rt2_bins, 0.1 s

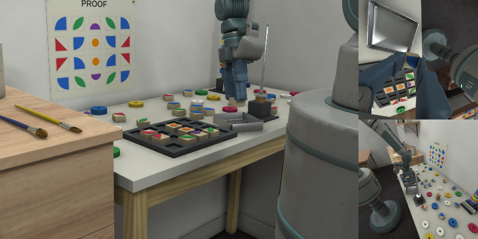R 427 -271 110, -26 13 -95, -84 45 30, 31. Base. Camera -76 704 348, 56 -78 -28, -80 -60 4

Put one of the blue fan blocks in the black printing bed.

0 138 143 124 128 129 142 254 128 128 128
